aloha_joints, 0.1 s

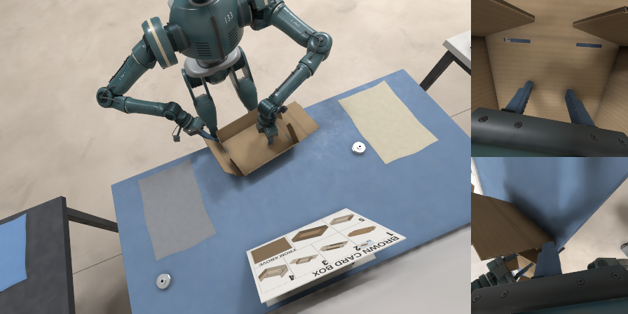R joints 0 66 -27 137 -136 47 104, 372 -181 829, 52 47 -71, -52 -48 -71, 0. L joints 82 22 -101 92 82 -76 -20, 452 56 795, 0 -1 -100, 100 -3 0, 59. Torso joints 344. Base. Camera 945 -194 1776, -43 7 -90, 40 91 -11
[1.440, 0.386, -1.768, 1.607, 1.438, -1.322, -0.357, 0.54, 0.004, 1.146, -0.477, 2.386, -2.368, 0.818, 1.812, 0.00, 0.344, 0.000, 0.000, 0.000]

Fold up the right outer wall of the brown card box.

[1.430, 0.386, -1.776, 1.609, 1.430, -1.312, -0.358, 0.54, -0.060, 1.185, -0.464, 2.362, -2.374, 0.740, 1.798, 0.00, 0.343, 0.000, 0.000, 0.000]
